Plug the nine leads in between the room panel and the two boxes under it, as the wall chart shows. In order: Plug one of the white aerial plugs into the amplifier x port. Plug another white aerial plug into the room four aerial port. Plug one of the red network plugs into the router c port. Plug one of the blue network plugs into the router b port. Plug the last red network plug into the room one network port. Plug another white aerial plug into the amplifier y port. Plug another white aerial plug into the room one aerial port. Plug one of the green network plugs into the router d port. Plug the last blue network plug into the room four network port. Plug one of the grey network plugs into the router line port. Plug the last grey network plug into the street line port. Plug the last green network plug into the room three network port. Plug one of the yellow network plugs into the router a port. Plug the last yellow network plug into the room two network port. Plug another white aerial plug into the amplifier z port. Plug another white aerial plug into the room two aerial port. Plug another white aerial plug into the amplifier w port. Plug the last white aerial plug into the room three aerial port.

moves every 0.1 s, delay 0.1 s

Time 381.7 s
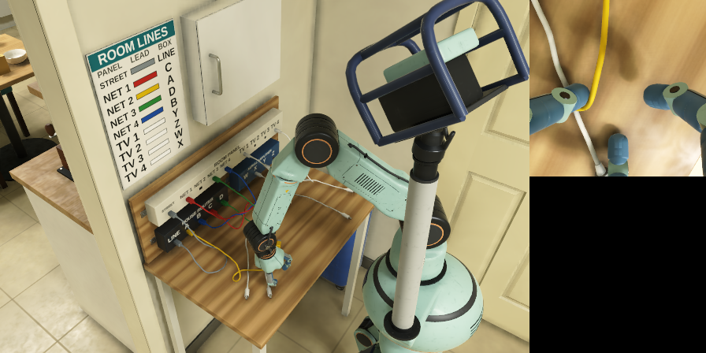C541 R508798478519595524579500438055t500463647i531518647m471517647e530658465

Rm490505500
Rm491505500
Rm491504501
Rm491504501
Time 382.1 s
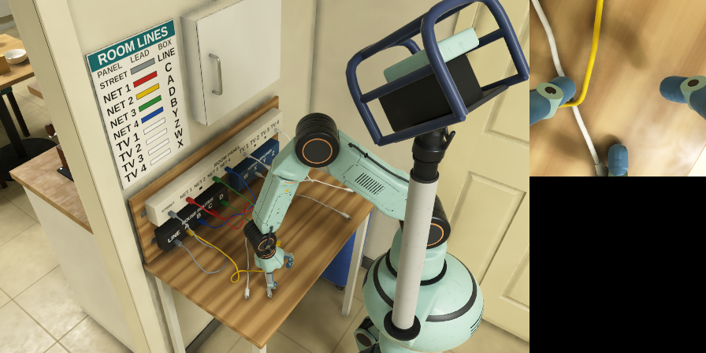C541 R508797478519595524579500438074t500455647i539523647m463522645e531657465

hold
Rm491504502
hold
Rm491504502
R500501499500500500500
R500500499m490504502
R500499500
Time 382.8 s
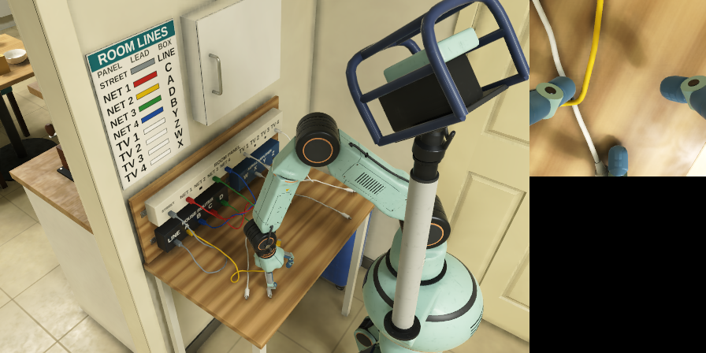C541 R508797478519595523579499438074t500455647i539523647m462523646e531657465

R500496500
R500494500
R500490500m500500499
R500487500m506498499
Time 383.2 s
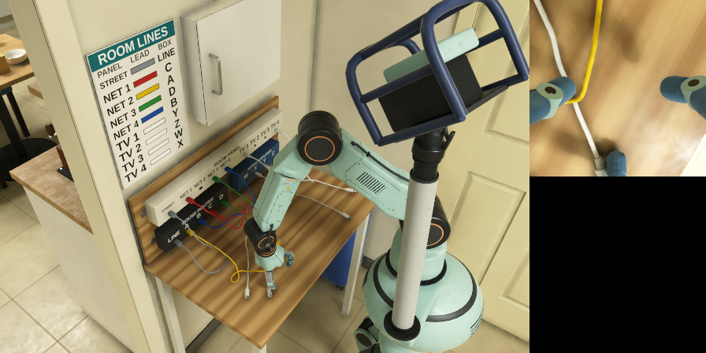C541 R508794478519595524579500438080t500455647i539523647m454526648e533655465

R500485500m507497499
R500482500
R500482500
R500482500
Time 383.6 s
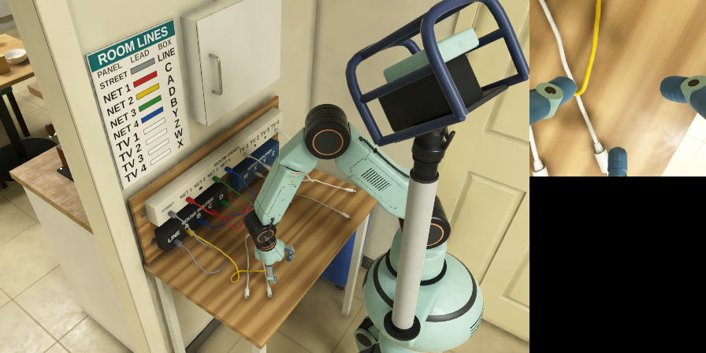C541 R508788478519595524579500438076t500455647i539523647m460523647e536651465

R500489500
hold
Rm501500500
hold
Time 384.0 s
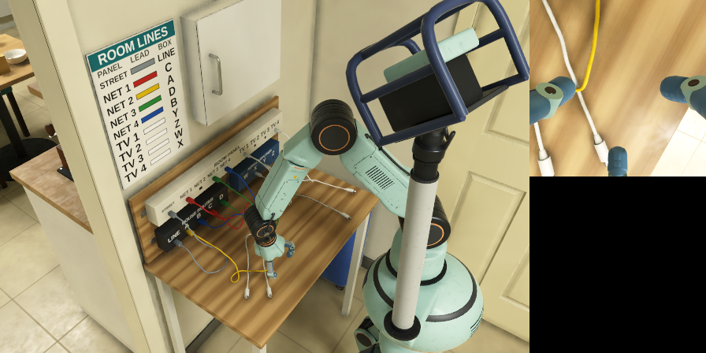C541 R508784478519595524579500438075t500455647i539523647m460523647e539648464

R500499500t500506500i494497500m505497500
R500495500500499499500t500512500i489494500m510494500
R500490500501496498500t500512500m510494500
R500488501502493496500t500513500i489493500m511494500
R500488503502490493500t500513500i488493500m511494500
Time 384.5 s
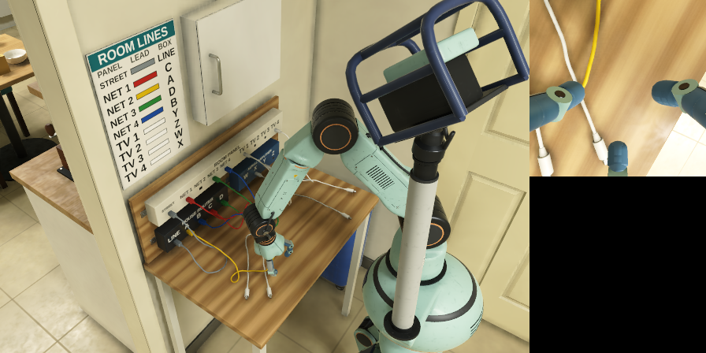C541 R508782478520595525580499440057t500464647i531518647m468519647e540647464

R501493506503488492500t500508500i492495500
R501498509504487491500t500509497i488493495m512493496
R501502511505486491500t500503499i497498499m504497499
R501505511506485491500t500509497i489494495m510494496
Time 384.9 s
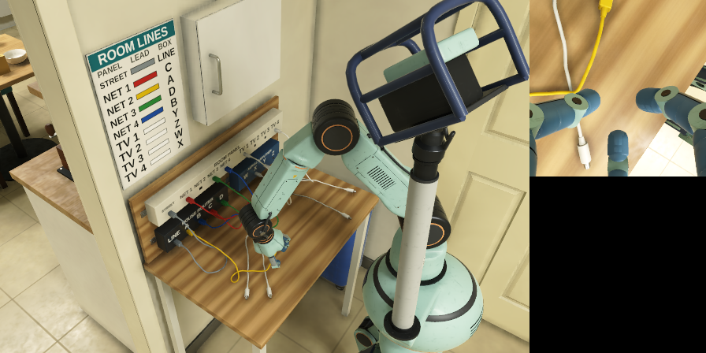C541 R509778480526591533589491455032t500476646i520512647m479513647e540647463

R502506510506485491500t500515494i482490491m517490491
R502506508506486492500t500502499i497498499m503498499
R502506509507486492500t500493503i508504504m494504504
R502506509507485493500m489507506
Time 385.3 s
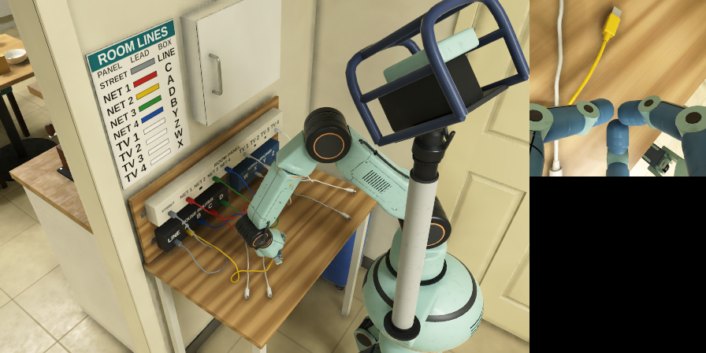C541 R509780485529584546595482474003t500489642i506504640m492504640e535652461

R502507508508485493500t500494503
R502508508508486494500
R503509509508486494500
R503509510508486494500
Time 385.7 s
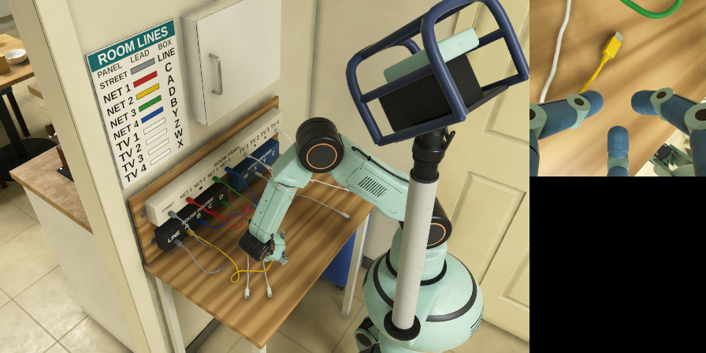C541 R510783490525575561596473493027t500478647i519510646m482511646e531657458

R503509509508488496500
R503508509507490497500
R502507508504493498500
R502506507502496499500
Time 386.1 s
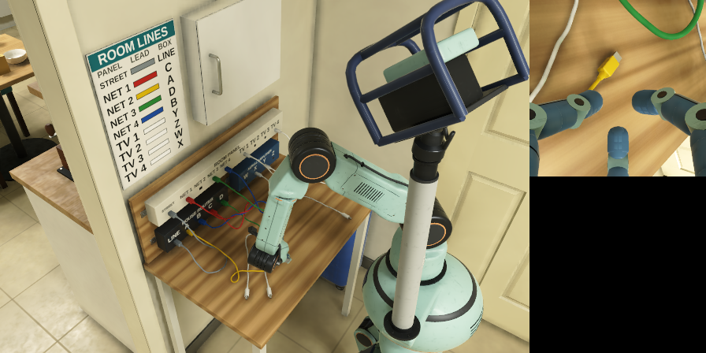C541 R511787495517566574594466508028t500478647i519511646m481511646e526663456

R501504504501498499500
hold
R500500500
hold
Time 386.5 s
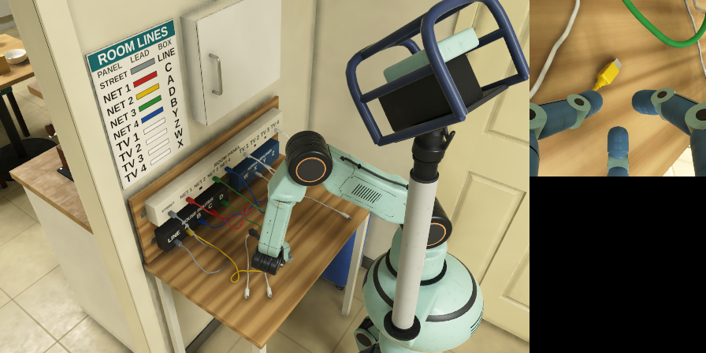C541 R511788496516564575593465510028t500478647i519511646m481511646e525664456

R500501502
R500505511500498501500
R500509522501497501500
R499511527501497500500
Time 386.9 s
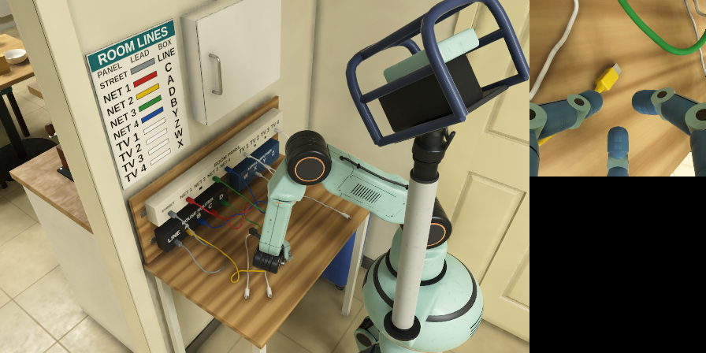C541 R511790501514564575593465512028t500478647i519511646m481511646e524666459

R499511525500497500500
R500512517
R501513509
R500511504500499500500
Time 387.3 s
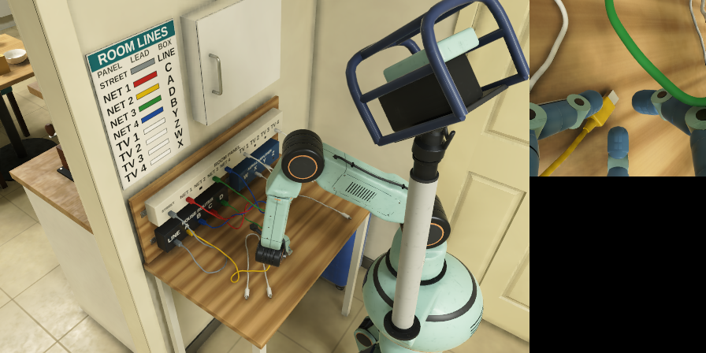C541 R511796509512564576593465514028t500478647i519511646m481511646e522670465

R500509502
R500506500
R500504500
hold
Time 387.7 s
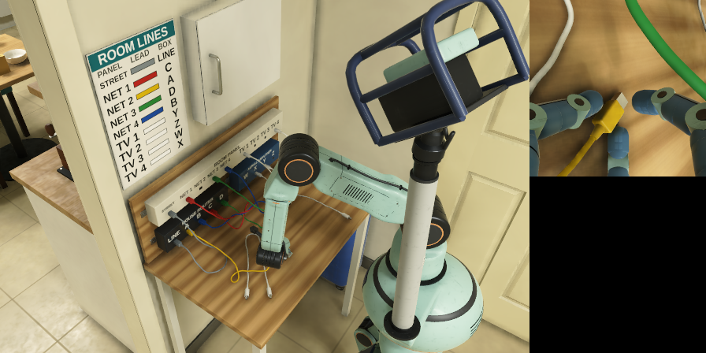C541 R511798509512564576593465515028t500478647i519511646m482512646e521672465

hold
Rt500505500i496498500m503497500
hold
Rt500505500i496498500
Rt500505500i496498500m503497500
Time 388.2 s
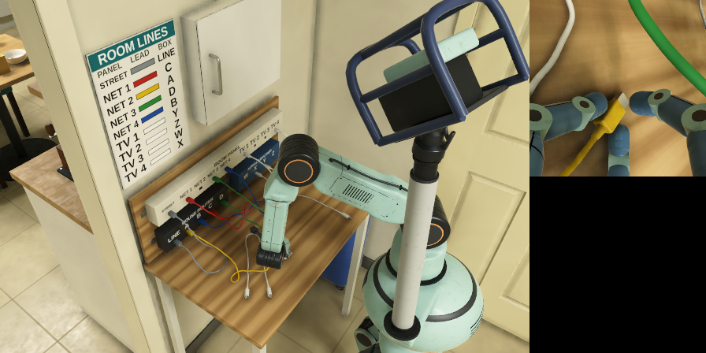C541 R511799509512564576593465515021t500482647i516509647m485510646e521673465

Rt500505500i496498500
Rt500500499i496498500m499500500
Rt500499500i495498500
Ri495498500
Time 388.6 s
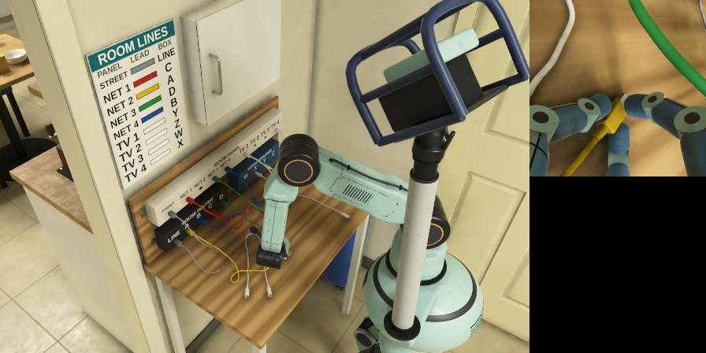C541 R511799509512564576593465515016t500485647i512507647m485510647e521673465

Ri495497500
Ri495497500
Ri495497500
Rt500503499i498498499m501498500
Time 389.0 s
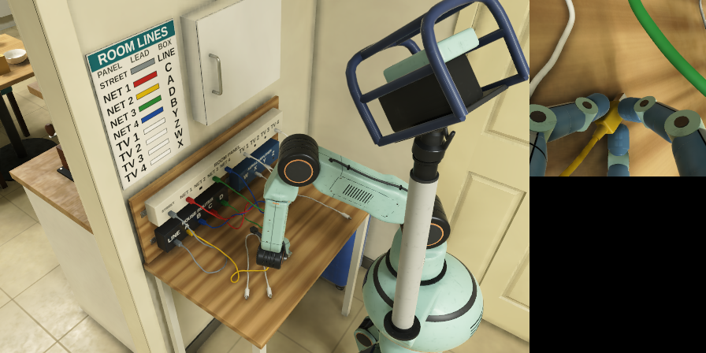C541 R511799509512564576593465515013t500484647i507504647m485510646e521673465

Rt500507498i495497496m506496498
Rt500507497
Rt500506497i494497495m507496496
R500498500t500506497i494496496m508494496
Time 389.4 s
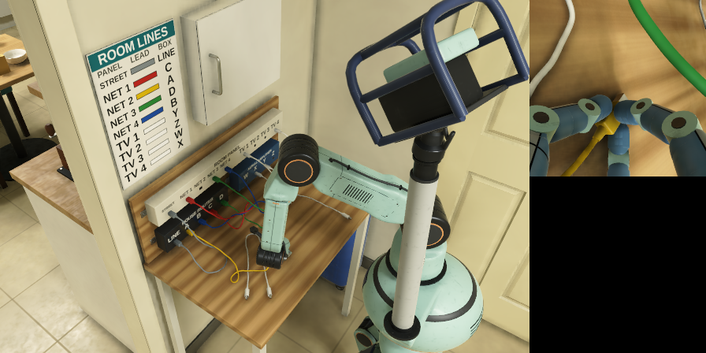C541 R511799509512564576593465515008t500486646i504503645m486509646e521673465

R500496500501500501500t500506497m508494495
R500494500t500507497i494497497
R500493500500500500500
R500489500m508494496
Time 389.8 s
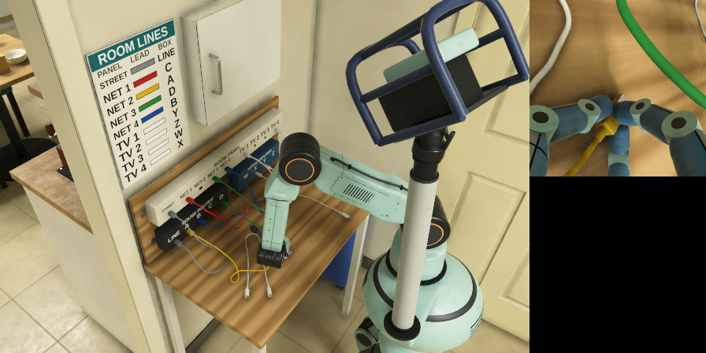C541 R511796509511564576593466515007t500486646i504502645m486509646e522671465

R500487500
R501492500m509493495
R500497500t500508496
Ri494497496m510492494
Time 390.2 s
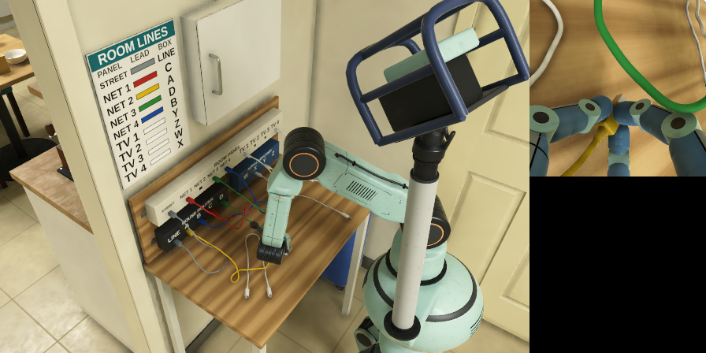C541 R511793509511564576593466515007t500486646i504502645m486509646e524668465

hold
R500499499i493497496
R499494494t500509496m511492494
R497488488500498500500
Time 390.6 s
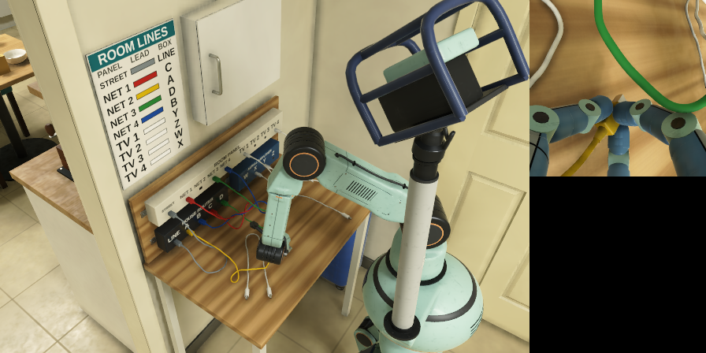C541 R511792509511564576593466515007t500487646i503502645m486509646e524667465

R494479482501495500500
R491472480501492500500
R485466483502487499500
R481463490502484499500t500509495i493496496m512491493
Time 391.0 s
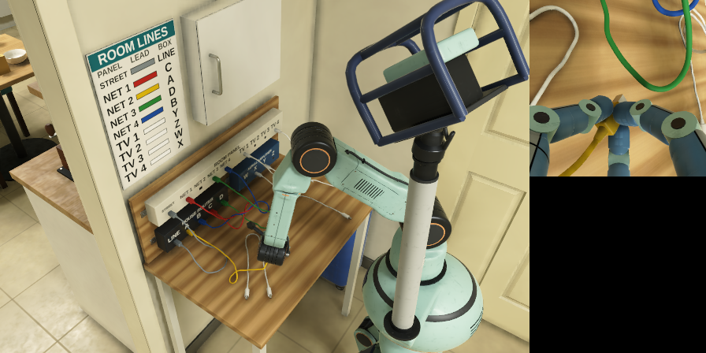C541 R507782501504563578591466523007t500487646i503503645m486509646e528660459

R479463497502483500500
R480467503503482500500
R479470508503482500500t500510495m513491492
R478473510502482500500
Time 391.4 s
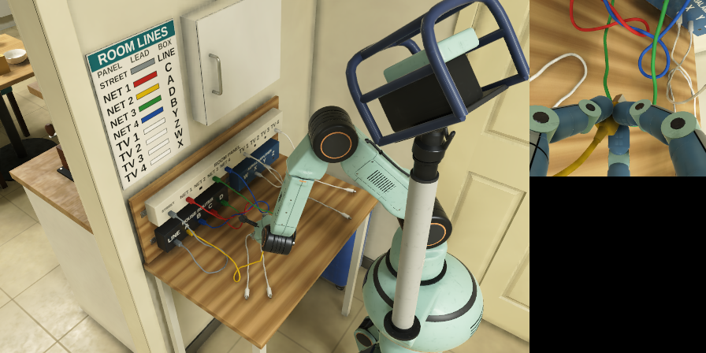C541 R498766501483560578581464545006t500487646i503502645m486509646e538649458

R478475511502482501500
R478477512503482501500
R475478514503482501500
R473481515502482501500
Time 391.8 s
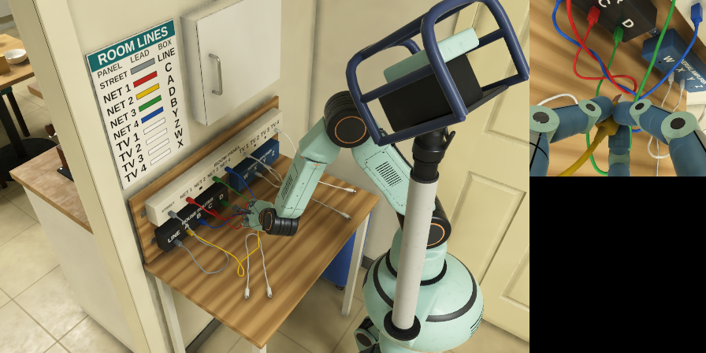C541 R487756506462557573567462564006t500487646i503502645m487509645e547641463

R470486515502482501500
R467490517502481502500
R464495519502482502500
R461498522502483502500i493497496m512490492
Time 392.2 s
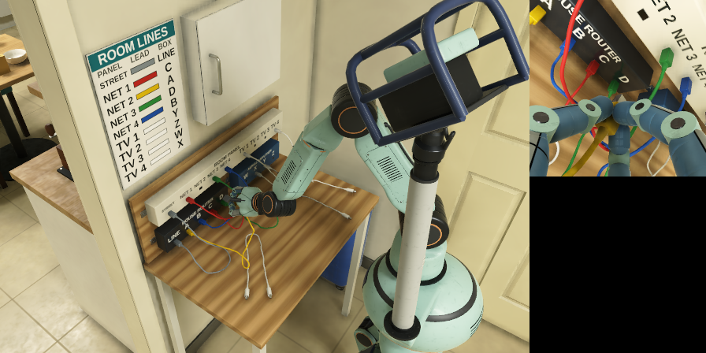C541 R473750512443555562548461579006t500487646i503502645m487509645e551639469

R464501521501485502500
R470502518500489501500
R477502515500493501500
R483502511500496501500
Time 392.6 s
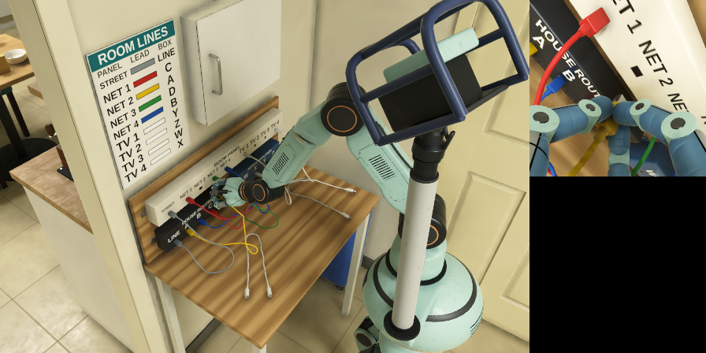C541 R457750521431553550532460586006t500487646i503502645m487509645e547644477

R488502507i494498497m512489492
R493501505
hold
hold
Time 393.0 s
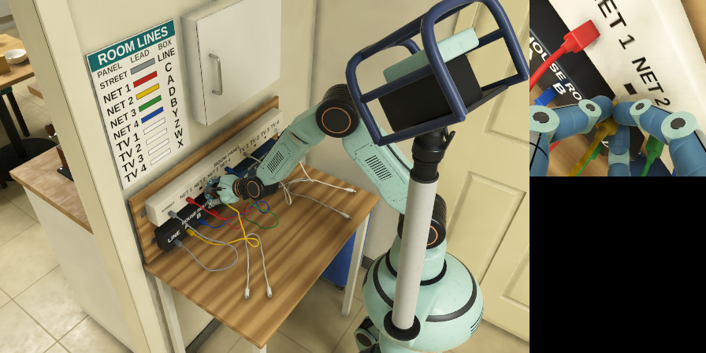C541 R454751523430552549531460586006t500487646i503503645m487509645e545646479

R500500500
hold
hold
R497499502500500502500
R494498503500501504500
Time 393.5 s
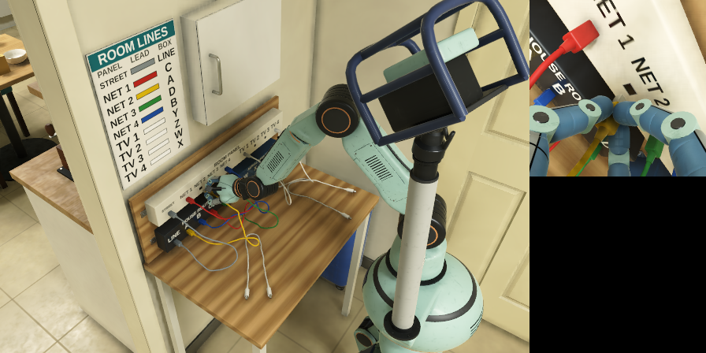C541 R454751523430552549531460586006t500487646i503503645m487509645e545646479

R494499503
R496500503
R498501503
R498501503
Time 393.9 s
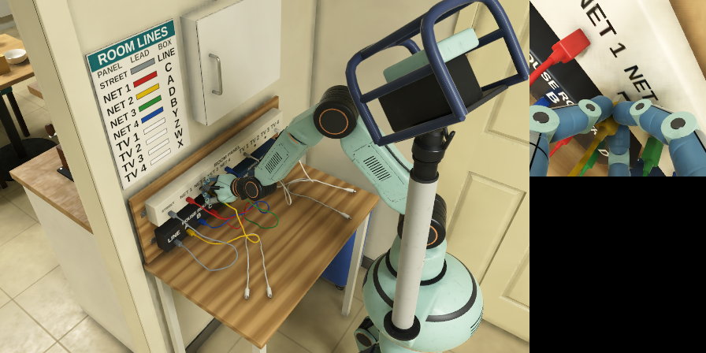C541 R451750525429550550533461586006t500487646i503503645m487509645e544647480

R498501502
R498500502
R497500502
R496501502
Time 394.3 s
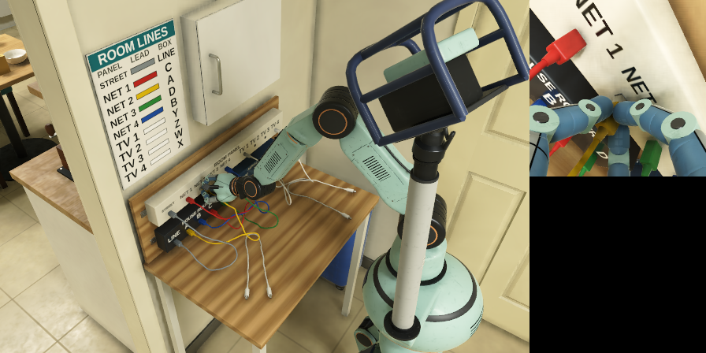C541 R451751526429550549533461586006t500487646i503503645m487509645e543648480

R497500502
R498500502
hold
hold
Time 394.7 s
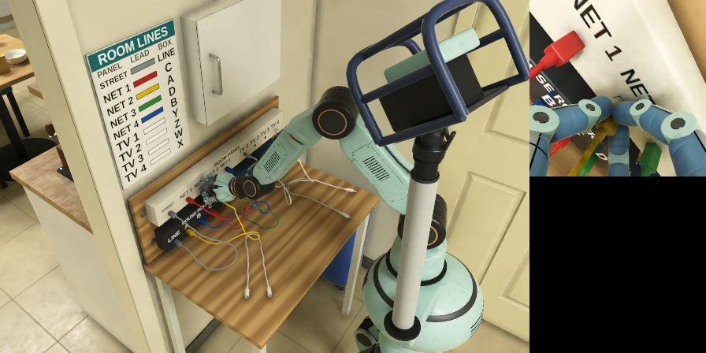C541 R450751526429550549533461586006t500487646i503502645m486509645e543648480

hold
R497501503
R496502504
R495502504
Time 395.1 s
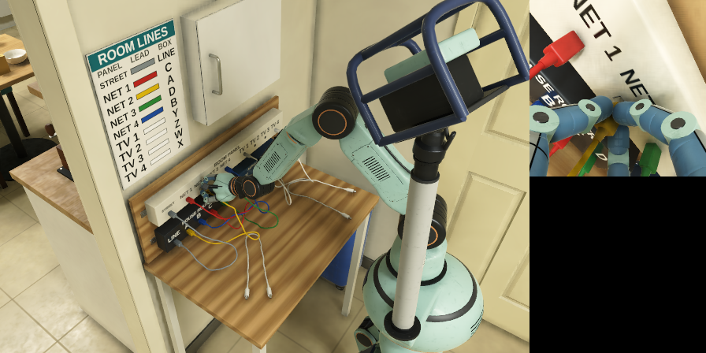C541 R450751526429550549533461586006t500487646i503502645m486509645e543648480

R496502503m513489491
R496502503
hold
hold
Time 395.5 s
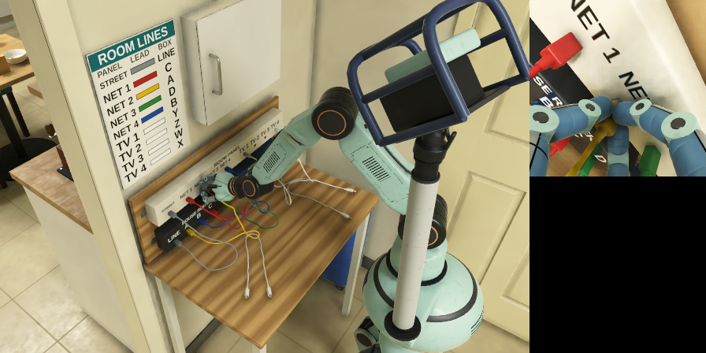C541 R450751526429550550533461586006t500487646i503502645m486508645e543649481

R497502503
Rt500508496i496498498m510492494
R498501502t500503498i498499499m504497498
R500501500t500499500i501501500m499501500
R502501499501500499500t500497500i503502500m497502500
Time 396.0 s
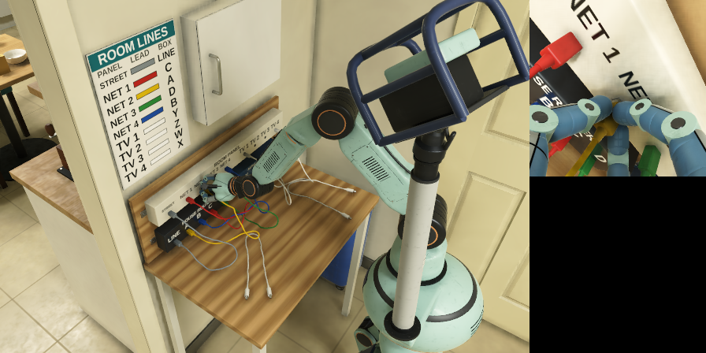C541 R450751526429550550533461586008t500486646i504502645m486509645e543648480

R504502497502500498500t500495500i505503500m496502500
R507502496502500498500t500494500i513508501m494502500
R507502496502499498500t500496500m496501501
R506502496502499498500i509505502m500499501
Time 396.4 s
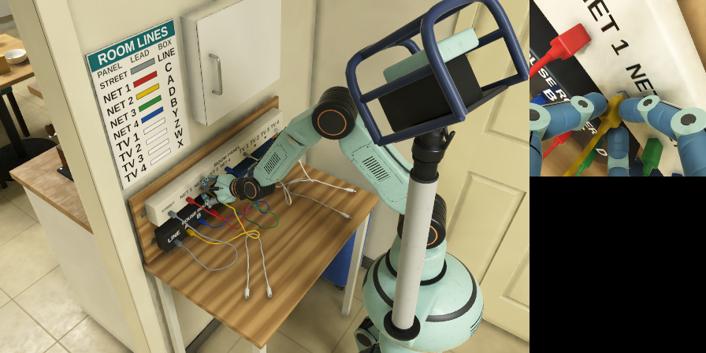C541 R452752525430550551532458585020t500480646i511507645m481511645e543648480

R504501497502500499500
hold
R501501500
hold
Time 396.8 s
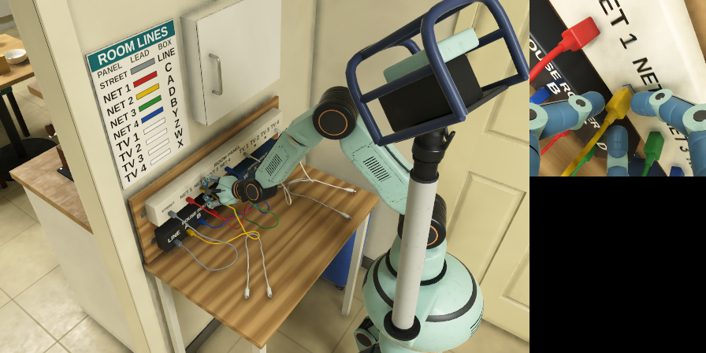C541 R453752524430550551531456584025t500479646i517510647m482510646e543648479

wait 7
Rt500504500i496497500m504498500
hold
Ri496497500
Rt500504500i495497500m504498500
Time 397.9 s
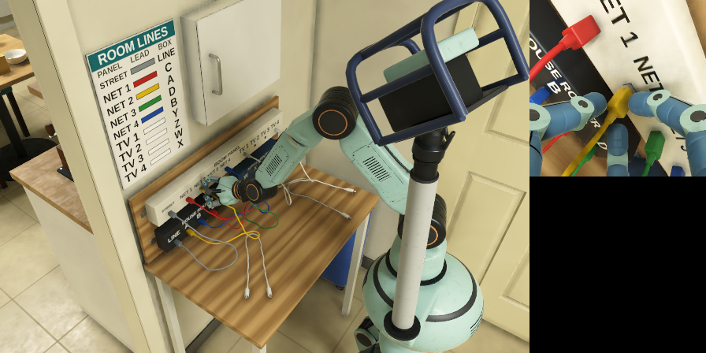C541 R453752524430550551531456584018t500483646i514508647m485508646e543648479

Rt500504500i495498500m504498500
Ri495498500m504498500
Rt500504500i495497500m504498500
R500499500t500499500i495497500m500500499
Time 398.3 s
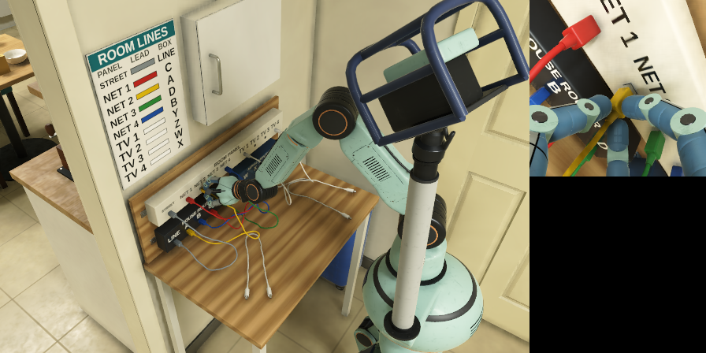C541 R453752524430550551531456584011t500486646i510506647m488507647e543648479

Rt500503498i495497497m505497497
R500500500t500505497i493496495m508495495
Rt500507497
Rt500505498i495497497m507496497
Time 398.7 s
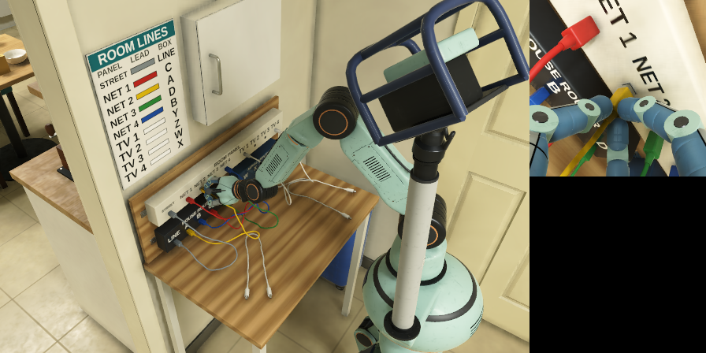C541 R454752524430550551531456584006t500487646i507504646m490506646e543647479

Ri495497497
R499499500
hold
R497498501
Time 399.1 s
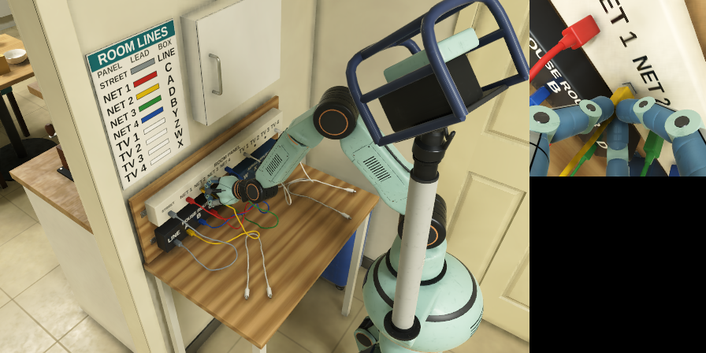C541 R454752524431550551531456584005t500488646i506504645m490506646e544647479

R496498502
R495498504
R493498505
R492499506
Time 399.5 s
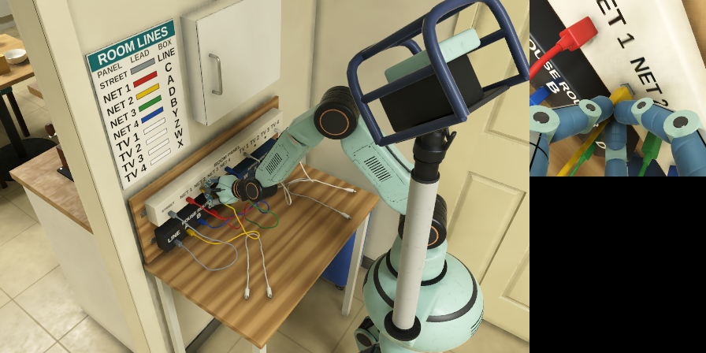C541 R453751525431551551531456585004t500487646i504502644m488504646e544647479

R491499506
R491499506
R492498506
R494498505
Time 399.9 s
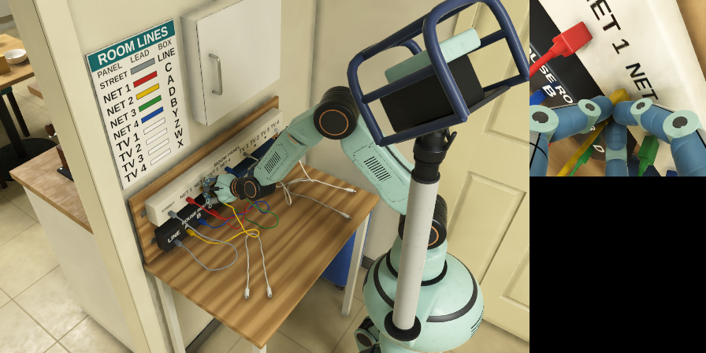C541 R452751525431551551530456585004t500487646i504502644m489505646e543648479

hold
R496499503
R497500501
R499501500
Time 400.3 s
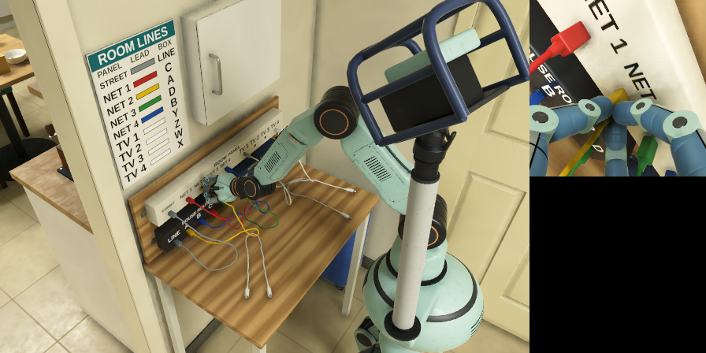C541 R452751525431551551530456585004t500487646i504502644m489505646e544647479

R501501499
hold
R500500500
hold
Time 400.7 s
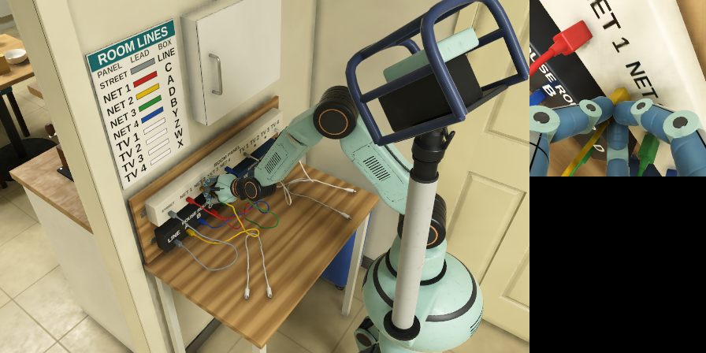C541 R452751525430550551531456584004t500488645i504503644m490506646e544647479

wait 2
Rt500503499i499499499m506497497
Rt500498500i505503501m500500499
Rt500493501i512507502m494503500
Rt500492501i513508502m492504500
Rt500493501m492505501
